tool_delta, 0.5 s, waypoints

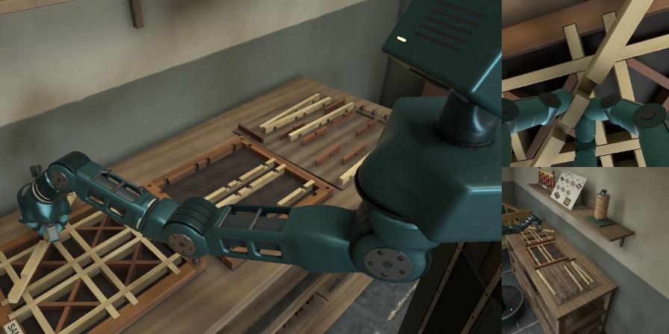R -464 666 638, -20 96 18, 98 20 1, 7, tips 0 -22 151, 6 3 149, -6 3 149. Base. Camera 745, 0 60 80, 100 0 0

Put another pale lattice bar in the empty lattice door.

R498501497500500500498t500521489i480488484m520488484 B506500493
